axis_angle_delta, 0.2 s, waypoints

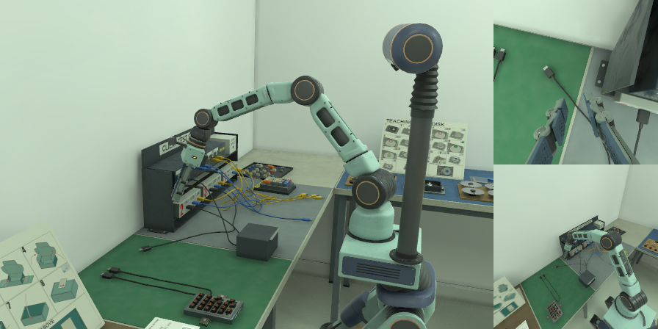R 685 16 973, 32 18 -93, 51 -86 0, 30. Base. Camera -61 1463 1536, 31 -91 -27, -94 -33 2

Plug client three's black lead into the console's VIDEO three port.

position: 2.2 4.5 -3.9; rotation: 0.03 0.03 1.00 12.0
